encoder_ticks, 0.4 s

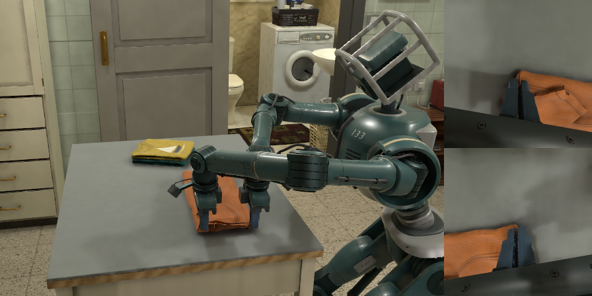R joints 102 -14 -101 71 -77 89 -108, 404 128 27, 2 -14 -99, -18 97 -14, 4. L joints 107 30 -114 81 -67 71 55, 542 143 27, 2 -15 -99, 18 -97 15, 4. Torso joints 262. Base. Camera 504 1326 709, -1 -93 -36, -100 0 1
3208,1889,899,2852,1177,3058,818,4,3268,2392,747,2965,1285,2857,2669,4,262,0,0,2048

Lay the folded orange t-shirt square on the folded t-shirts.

3229,1916,927,2870,1194,3067,815,0,3301,2367,742,2946,1306,2893,2672,0,263,0,0,2048
